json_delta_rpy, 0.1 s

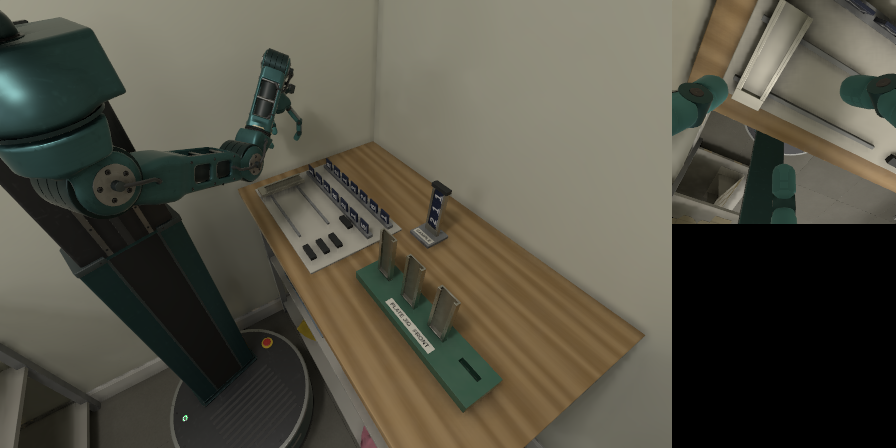R -158 514 1060, 0 0 -100, 96 -29 0, 82, tips 0 -49 152, 43 25 152, -42 24 152. Base. Camera 616 -28 1551, -52 51 -69, 73 68 -5

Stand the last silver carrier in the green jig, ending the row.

{"arm": {"position": {"x": -0.2, "y": -0.8, "z": -8.1}, "grip": 0.56}}
